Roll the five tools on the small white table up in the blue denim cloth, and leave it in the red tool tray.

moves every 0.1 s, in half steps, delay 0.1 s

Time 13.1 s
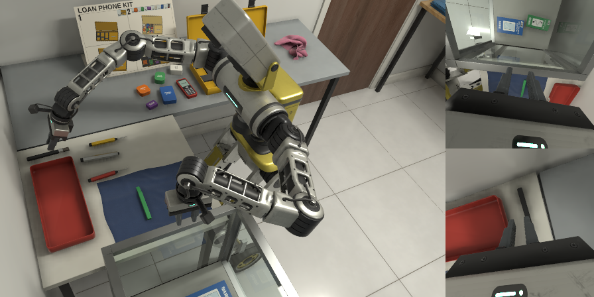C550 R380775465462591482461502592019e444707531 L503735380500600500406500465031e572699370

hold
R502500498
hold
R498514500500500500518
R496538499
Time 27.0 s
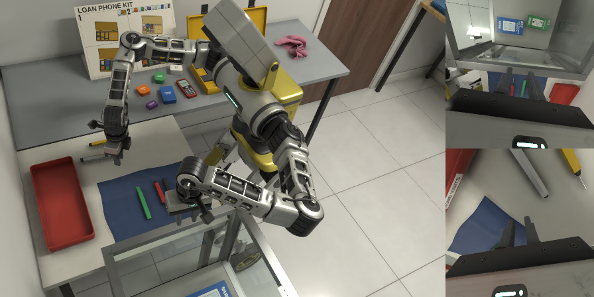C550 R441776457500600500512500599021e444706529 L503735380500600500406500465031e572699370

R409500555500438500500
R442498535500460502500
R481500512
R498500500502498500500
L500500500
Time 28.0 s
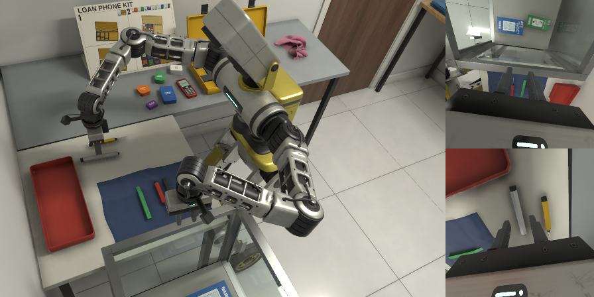C550 R420778470500600500464500593040e443709536 L503735381500600500406500465031e572699370

R500546500
R500534500
R498522500
R500512500
hold
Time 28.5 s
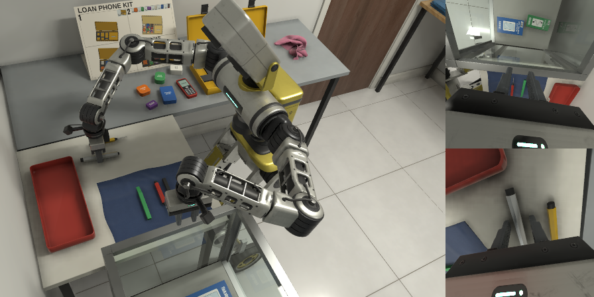C550 R420789470500600500464500593040e443714535 L503735381500600500406500465031e572699370

hold
hold
R500498500500498500469
hold
hold
hold
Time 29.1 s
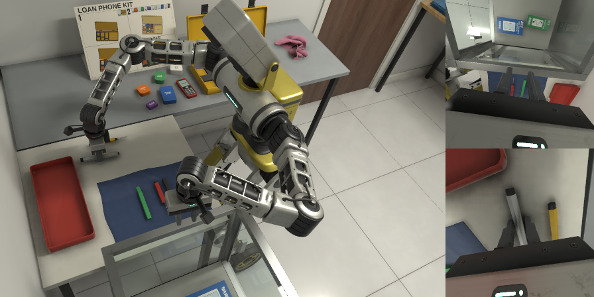C550 R420790470500600500463500593017e443714535 L503735381500600500406500465031e572699370

hold
hold
R500488500
R500464500
R510444490500516500500
R532438474500544500500
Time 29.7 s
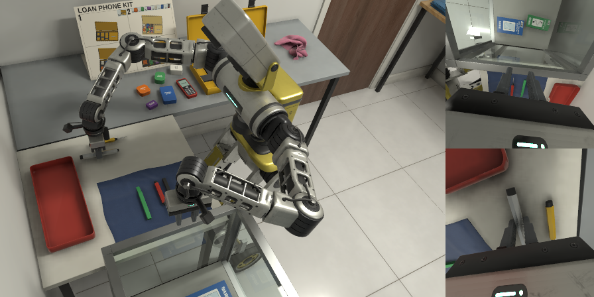C550 R420785470500600500465500594017e443713536 L503735381500600500406500465031e572699370

R558452455500562500500
R580478439500566500500e505478454
R592496429500566500500e509484438
R595500428500564500500e512490431
R595500428500564500500e517494430
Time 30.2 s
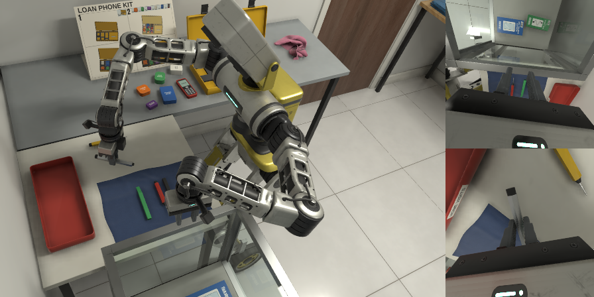C550 R436777457500600500515500599017e444706527 L503735381500600500406500465031e572699370

R595500428498566500500e522494425
R597500426498566500500e528492422
R597500428500566500500
R587510434500568500500
R571532445498568500500
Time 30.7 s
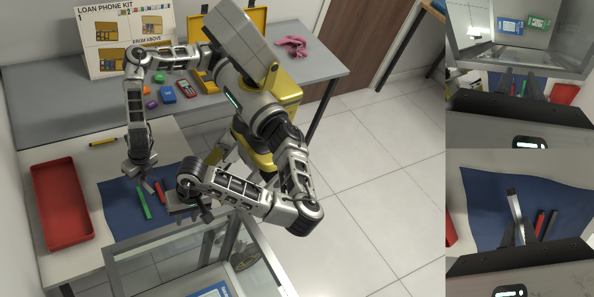C550 R465777436500600501573500568017e451704506 L503735380500600500406500465031e572699370

R546546465498552500500
R520546484498526500500
R505538497
R500528500
R500518500
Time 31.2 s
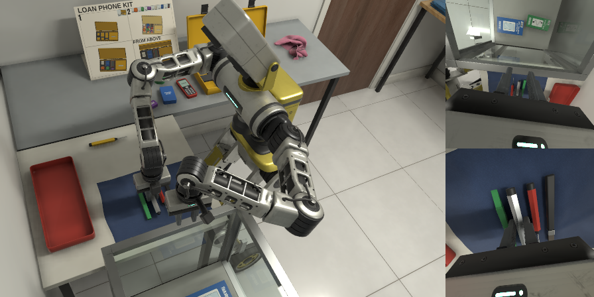C550 R473788429500600500590500543017e457710496 L503735381500600500406500465031e572699370

hold
hold
hold
R500500500502500500510
R500500500502500500506
R500500500500500500500
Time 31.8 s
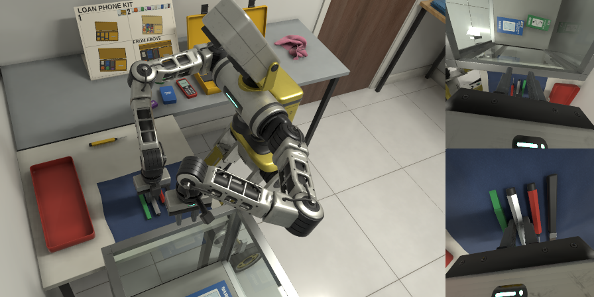C550 R473789429500600500590500543024e457711496 L503735381500600500406500465031e572699370

hold
hold
hold
R500488500
R500464500
